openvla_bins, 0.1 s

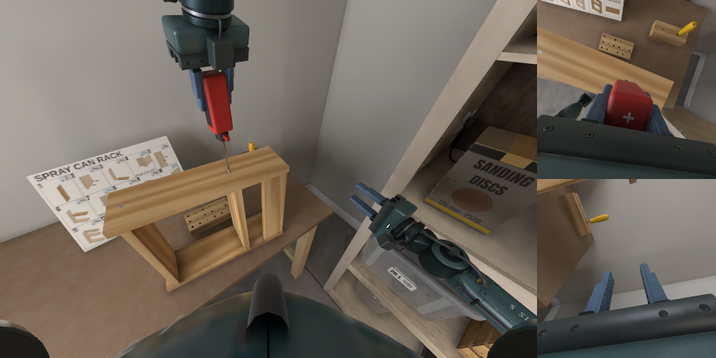R 249 40 497, -49 -59 64, 0 -74 -67, 40. L -104 -152 345, -17 55 82, 79 -42 44, 42. Base. Head 0 42. Camera 635, 0 -74 -67

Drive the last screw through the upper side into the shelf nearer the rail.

128 128 128 128 128 128 92 128 128 128 128 128 128 74 128 128 128 128 128
